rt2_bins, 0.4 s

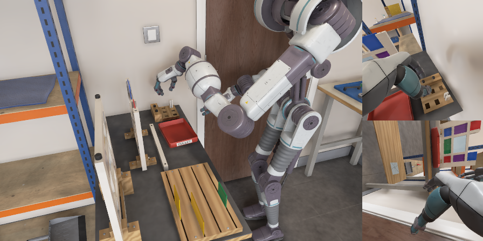R 299 -269 -20, 37 -63 -69, 86 52 -2, 119, tips 21 -14 152, 30 130 154, 6 130 154. L 573 -225 148, 3 -32 -95, -99 -12 1, 33, tips 31 -31 154, 30 -84 155, 6 -84 155. Base. Camera 643 1110 774, -9 -85 -53, -99 13 -4

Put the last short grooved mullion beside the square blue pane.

0 128 128 128 128 128 128 0 128 128 128 128 128 128 128 128 128 106 79 85 121 128 131 185 128 128 128 128 128 128 128 128 128 128 128 128
